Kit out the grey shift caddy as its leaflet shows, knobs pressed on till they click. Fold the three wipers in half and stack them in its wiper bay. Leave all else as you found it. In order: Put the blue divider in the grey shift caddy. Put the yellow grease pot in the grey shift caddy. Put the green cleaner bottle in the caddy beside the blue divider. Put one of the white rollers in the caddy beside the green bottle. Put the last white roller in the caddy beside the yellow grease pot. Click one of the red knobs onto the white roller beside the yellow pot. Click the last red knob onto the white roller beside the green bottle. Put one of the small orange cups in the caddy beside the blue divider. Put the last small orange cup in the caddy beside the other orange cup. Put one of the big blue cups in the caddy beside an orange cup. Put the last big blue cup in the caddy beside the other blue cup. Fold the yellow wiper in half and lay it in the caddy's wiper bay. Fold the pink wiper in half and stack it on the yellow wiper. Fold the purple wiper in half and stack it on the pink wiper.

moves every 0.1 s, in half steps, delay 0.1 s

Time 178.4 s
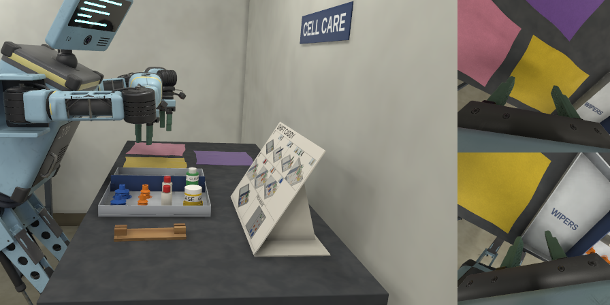C513 R427585631500600500582500443045e438539555 L437580696502600500550499413071e385540752

R507506521500476500500 L490512507500466500497
R507508521500476500500 L490510507501466502500
R507508521500476500500 L489510505501466502497
R508508523500476500500 L491512504500466500500
R508508523502476499500e498498516 L490514507500466500496
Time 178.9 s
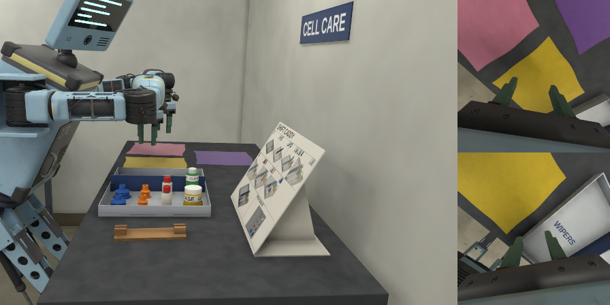C513 R430587637500600500593500464045e437540561 L434583698501600500575499434065e382542753

R507508521502476499500 L490512507500466500500
R505506522500474500500 L490510507500466500497
R508506523500476500500 L492510506500466500500
R508508523500476500500 L492512506500466500496
R506508519500476500500 L492512506500466500500
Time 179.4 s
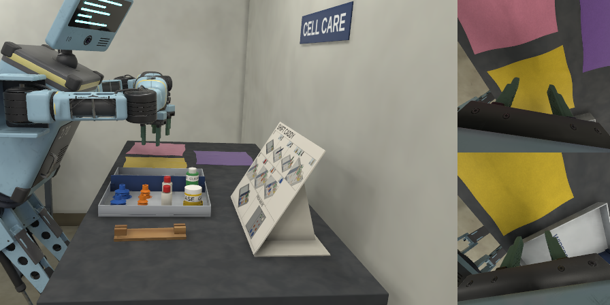C513 R432589643500600500599500486045e437541566 L431587700501600500593499462054e379543755

R505510517500476500500 L492512506500468500497
R505512517500476500500 L491512504500468500500
R506514515500478500500 L491512504500466500497e487498506
R505522515500484500500 L493512505500466500500e492496501
R505532515502490499500 L493512505500468500500
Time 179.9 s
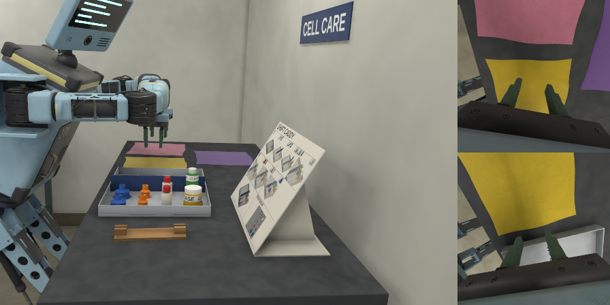C513 R433592648499600500600501508045e436542571 L429590701502600500600498494048e375544756

R505536511 L492522506500474500500
R502538504 L490534507501482502500
R500532500 L493540503500490500500
R500526500500500500500 L496540502
R500516500 L498532501
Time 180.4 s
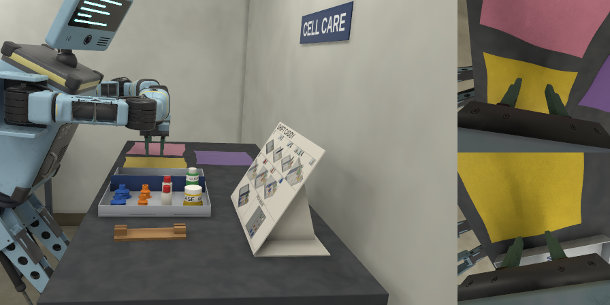C513 R434601650500600501599500511045e435547573 L427598703501600500599499512048e373545757

R500508500 L500520500
R500504500
L500502500
hold
hold
hold
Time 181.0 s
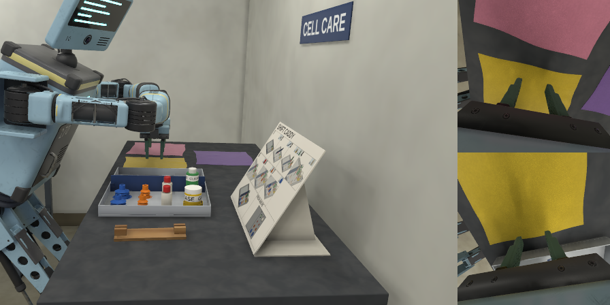C513 R434603650500600501599500511045e435549573 L427602703501600500599498512048e372547757

R500506500 L500506500
R500516500 L500516500
R498530501 L497530499
R498538501 L497540499
R498542501e499516503 L498542501
R500538500 L498538501
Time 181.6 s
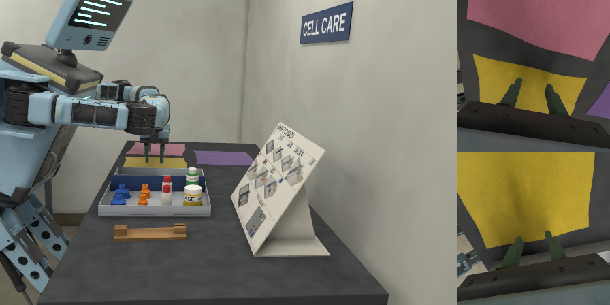C513 R434610650500600501599500511045e435553573 L427609703501600500599499512048e372549757

R500528500 L498530501e502502499
R500520500 L500520500
R500516500 L500514500
R500514500 L499512498
L499510498501500502497
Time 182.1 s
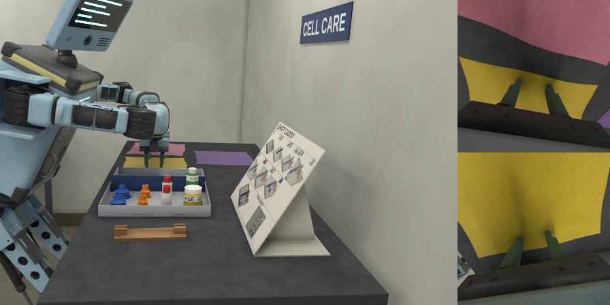C513 R434617650500600500599500511045e434555573 L427615703502600500599498512048e372550757

R500508500
L500510500498500501500
hold
hold
hold
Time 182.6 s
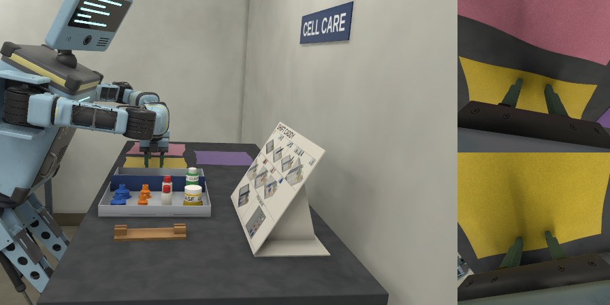C513 R434617650500600501599500511045e434556573 L427615703502600501599498512046e373550757

L497510499
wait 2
R500508500500500500496 L497510499499500503495
L497508499
R500506500
hold
R500506500500500500495 L498508501498500501495
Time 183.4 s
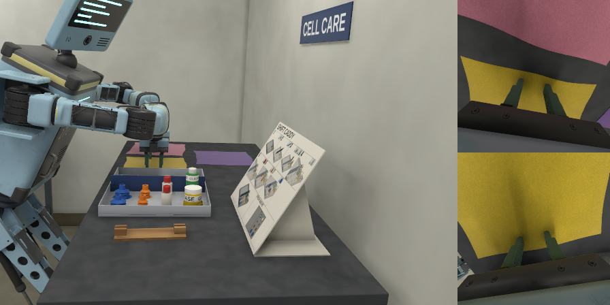C513 R434617650500600500599500511041e434556573 L427615703502600501599498512041e373550757

L498506501
R500506500500500500497 L498506501501500502497
hold
hold
hold
